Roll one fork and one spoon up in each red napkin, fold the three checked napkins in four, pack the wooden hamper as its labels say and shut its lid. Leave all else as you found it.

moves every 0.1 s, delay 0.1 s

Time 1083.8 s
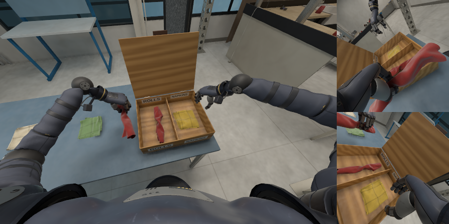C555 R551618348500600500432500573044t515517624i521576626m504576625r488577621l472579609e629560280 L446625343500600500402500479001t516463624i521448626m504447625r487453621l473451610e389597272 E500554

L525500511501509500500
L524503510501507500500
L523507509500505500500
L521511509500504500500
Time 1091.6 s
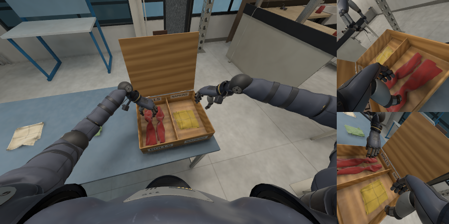C555 R551618348500600500432500573044t515517624i521576626m504576625r488577621l472579609e629560280 L472646352492600499400492503050t515486625i521421626m504421626r487420622l473418609e412604289 E500554

L486470488500501495500t500496499m500502499r500501500
L485477488500500496500t500499500m500502500l500502500
L482482488t500497500i500502500m500502500r500502500
L478485488500500499500t500499500l500502500
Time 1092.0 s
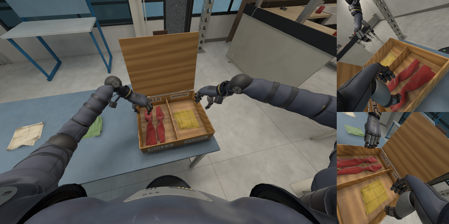C555 R551618348500600500432500573044t515517624i521576626m504576625r488577621l472579609e629560280 L466633347499600500400499503045t515483624i521423626m504423625r487421622l473420609e404602285 E500554

L475487487t500496500i500503500r500502500
L473489487499499500500t500499500m500502500l500502500
L472492487r500502500
L472495488t500499500l500502500
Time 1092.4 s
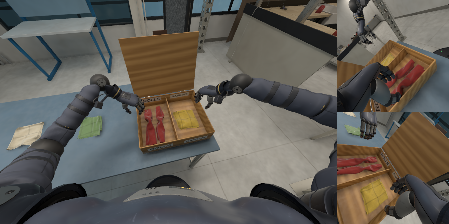C555 R551618348500600500432500573044t515517624i521576626m504576625r488577621l472579609e629560280 L456627341500600500400500503040t515480625i521426626m504425625r487423622l472422609e396599279 E500554

L475496489500500500500t500499500r500502500
L477498491
L485499494
L494500497
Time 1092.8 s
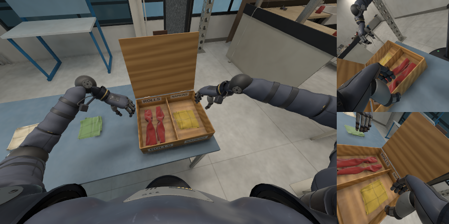C555 R551618348500600500432500573044t515517624i521576626m504576625r488577621l472579609e629560280 L446625337500600500400500502039t515480625i521426626m504426625r488425622l472424609e388596272 E500554

L499500500
hold
hold
hold
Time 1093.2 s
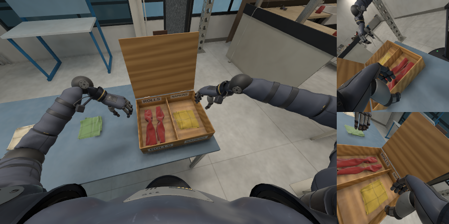C555 R551618348500600500432500573044t515517624i521576626m504576625r488577621l472579609e629560280 L443625336500600500400500502039t515480625i521426626m504426625r488426622l472424609e387596271 E500554

B500500501
B500500504
B500500510
B500500517
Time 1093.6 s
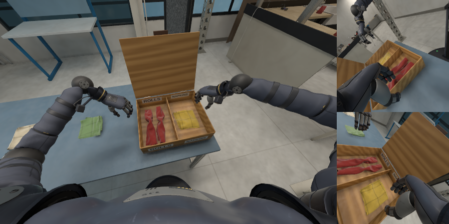C555 R551618348500600500432500573044t515517624i521576626m504576625r488577621l472579609e629560280 L443625336500600500400500502039t515480625i521426626m504426625r488426622l472424609e388596272 E500554

B500500523
L498500499 B500500529
R499500500 L499500499500499500500 B500500535
B500500540
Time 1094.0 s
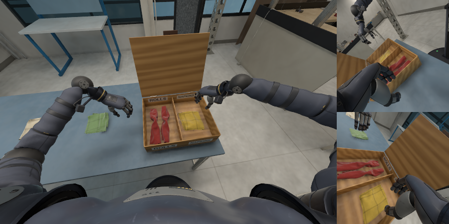C555 R551618348500600500432500573044t515517624i521576626m504576625r488577621l472579609e630560279 L443625336500600500400500502039t515480625i521426626m504426625r488426622l472424609e388596273 E500554

R499500500 B500500545
L499500500 B500500551
B500500556
R499499500 B500500560
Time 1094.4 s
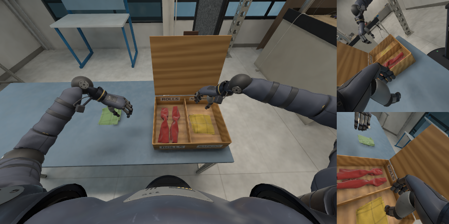C555 R551618348500600500432500573044t515517624i521576626m504576625r488577621l472579609e630560278 L443625336500600500400500502039t515480625i521426626m504426625r488426622l472424609e388596274 E500554

B500500564
B500500569
B500500573
R499500500 L499500499 B500500576
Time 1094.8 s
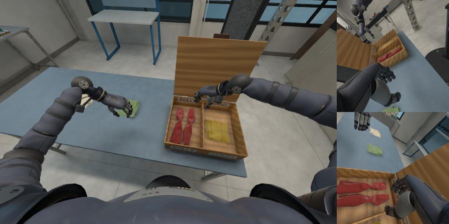C555 R551618348500600500432500573044t515517624i521576626m504576625r488577621l472579609e629560281 L443625336500600500400500502039t515480625i521426626m504426625r488426622l472424609e387596271 E500554

B500500578
B500500581
B500500583
B500500584
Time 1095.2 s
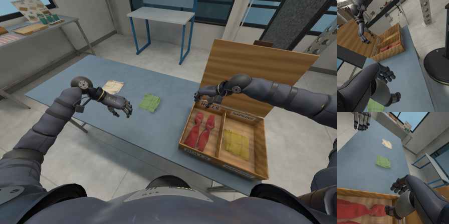C555 R550618348500600500432500573044t515517624i521576626m504576625r488577621l472579609e631560277 L443625336500600500400500502039t515480625i521426626m504426625r488426622l472424609e389596275 E500554

B500500585
B500500587
B500500587
B500500587
